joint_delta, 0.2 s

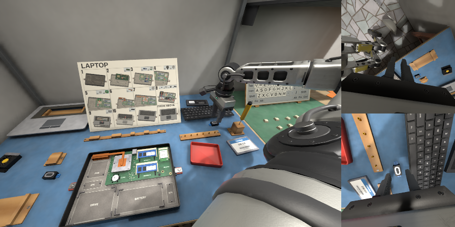R joints 43 99 -56 106 -87 77 -55, 315 -496 47, -1 0 -100, 90 -45 -1, 39. L joints 133 78 -109 133 -68 101 155, 289 289 196, 0 0 -100, 99 16 0, 16. Torso joints 301. Base. Head -39 39. Camera 107 -54 423, 60 -49 -63, -63 -78 0

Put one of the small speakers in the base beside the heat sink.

R497500496501497493503500 B500500500 E501500
